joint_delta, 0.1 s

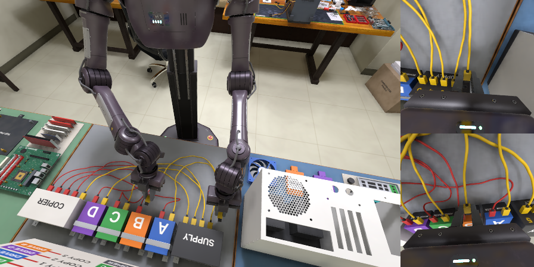R joints 28 15 -46 72 -28 -67 85, 571 -92 820, 37 -11 -92, 27 96 -1, 17. L joints 25 6 -11 61 -22 -65 23, 626 179 818, 29 -4 -96, 14 99 0, 17. Torso joints 839. Base. Camera 782 101 1540, -58 0 -82, -1 100 1

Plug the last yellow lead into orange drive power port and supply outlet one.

R534481481437512547469483 L550494492419496534472483 B500500500
